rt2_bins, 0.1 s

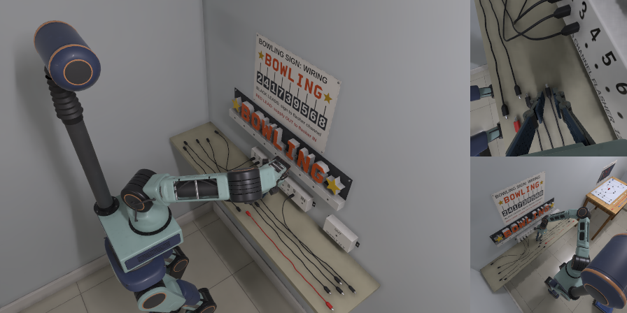R 512 -17 28, 2 36 -93, 100 -8 0, 22. Base. Camera -145 -784 1205, 41 60 -68, 83 -56 1

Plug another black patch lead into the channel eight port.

0 128 129 126 128 128 128 215 128 128 128
